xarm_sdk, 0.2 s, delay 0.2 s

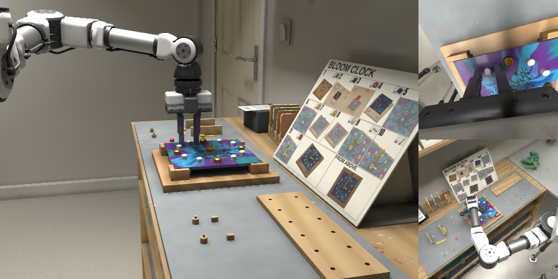R 706 -13 891, 0 0 -100, 87 -49 0, 26. Base. Camera 42 -823 1182, 65 71 -27, 74 -67 0
arm.set_servo_cartesian([705.6, -13.1, 890.9, 179.9, 0.0, 60.4])
arm.set_gripper_position(204)
base.move(0.0, 0.0, 0.0)

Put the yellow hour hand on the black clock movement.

arm.set_servo_cartesian([710.7, -8.3, 904.5, 179.8, 0.0, 60.5])
arm.set_gripper_position(259)
base.move(0.0, -0.1, 0.0)
